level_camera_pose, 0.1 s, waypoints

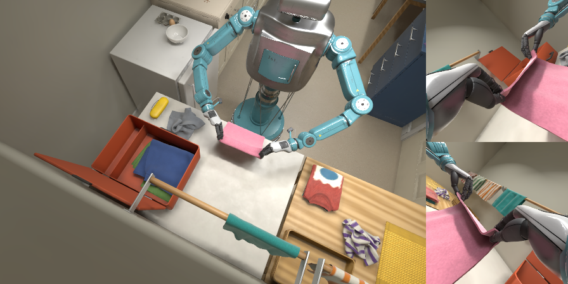R 52 1086 522, 24 74 -62, 26 -67 -70, 0, tips 14 43 125, 20 56 126, 4 54 127. L 256 1085 422, -64 74 -21, 71 67 23, 0, tips 15 -38 124, 22 -48 125, 5 -46 125. Base. Camera 1278, 1 91 41, 100 -2 0
R513771380524574438526433430000t500500500i500500500m500500500 L564771355436574479571567523000t500500500i500500500m500500500 B500500500

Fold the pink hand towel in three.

R507783371522574437524433430000t505535484i500477489m501487493 L560783345437574477570567525000t504473488i496520490m501509494
